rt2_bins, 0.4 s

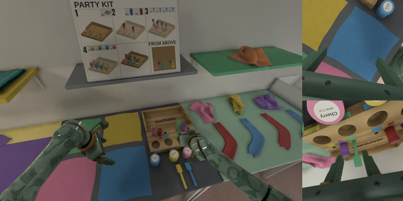R 445 -277 113, 73 -7 -68, 14 99 4, 42. L 407 123 171, 11 -32 -94, -94 -35 1, 110. Base. Head -12 42. Camera 116 -18 709, 73 -16 -67, -21 -98 0

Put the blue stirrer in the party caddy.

0 106 130 128 135 180 107 158 128 128 128 128 128 128 0 128 128 128 128 128
